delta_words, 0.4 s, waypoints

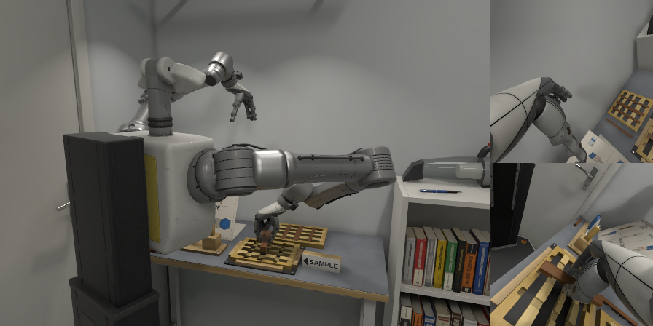R 73 529 1191, -3 100 1, -97 -3 23, 7, tips 16 34 133, 18 66 135, 7 48 67, -11 47 60. L -5 101 1413, 0 100 0, -65 0 -76, 104, tips 9 10 133, 25 -112 135, 6 -113 135, -11 -113 131. Base. Camera 602, 0 20 98, 100 1 0

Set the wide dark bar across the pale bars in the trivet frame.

R left 4 down 24 away 2 cw 5 close 7t503522492i503478491m500500500r500500500 L right 0 tipaway 0 B500500500
